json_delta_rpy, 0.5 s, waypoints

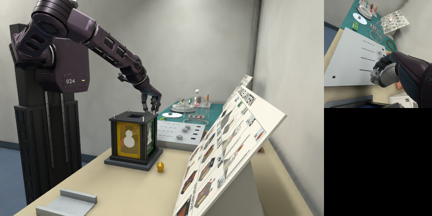R 445 92 111, 1 -1 -100, 27 96 0, 17, tips 13 24 104, 21 54 106, 5 54 105, -8 33 50, -18 33 45. Base. Camera 900 -563 287, -51 84 -20, 85 52 2

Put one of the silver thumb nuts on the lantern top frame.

{"arm": {"position": {"x": 48.9, "y": -51.9, "z": 62.4}, "rotation": {"roll": 0.2, "pitch": 0.5, "yaw": 34.5}, "grip": 0.03, "thumb": {"thumb_x": 2.0, "thumb_y": 15.8, "thumb_z": -4.9}, "index": {"index_x": -1.4, "index_y": -8.4, "index_z": -2.3}, "middle": {"middle_x": -0.2, "middle_y": -6.4, "middle_z": -2.3}, "ring": {"ring_x": 0.0, "ring_y": 0.9, "ring_z": -2.4}, "little": {"little_x": 0.0, "little_y": 1.0, "little_z": -1.2}}, "base": {"forward": 0.0, "left": 0.1, "turn_left": 0.0}}
